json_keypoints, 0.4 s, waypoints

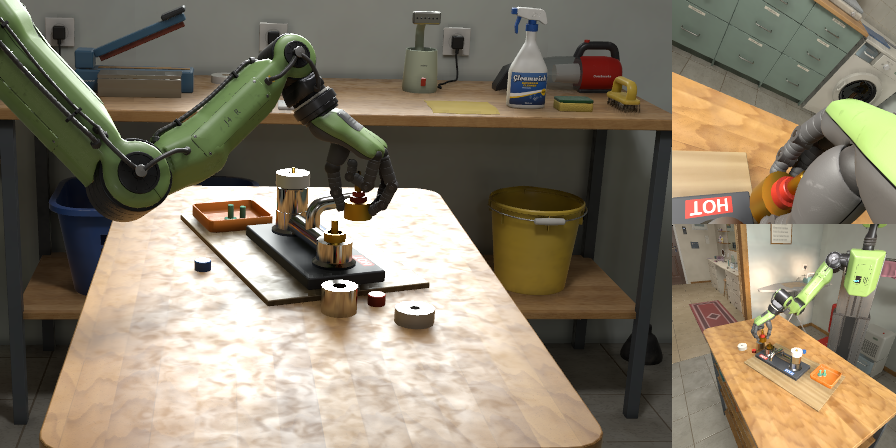R 555 -413 126, 1 -1 -100, 58 -81 1, 31, tips 15 23 124, 24 69 126, 7 69 125, -10 42 56. Base. Camera -504 -1512 547, 65 70 -28, 74 -67 4
{"arm": {"points": [553.9, -411.7, 246.1, 540.1, -391.8, 125.8, 570.0, -433.3, 126.4], "thumb": [15.0, 22.9, 124.2], "index": [24.5, 68.8, 125.5], "middle": [6.5, 69.4, 124.9], "ring": [-9.9, 42.0, 56.5]}, "base": [0.0, 0.0, 0.000]}

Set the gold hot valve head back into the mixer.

{"arm": {"points": [542.9, -378.2, 242.9, 531.3, -364.2, 122.9, 555.1, -392.0, 123.0], "thumb": [17.0, 43.7, 119.0], "index": [22.1, 57.5, 122.7], "middle": [6.1, 60.8, 122.1], "ring": [-9.9, 43.0, 55.5]}, "base": [0.1, 0.0, 0.001]}
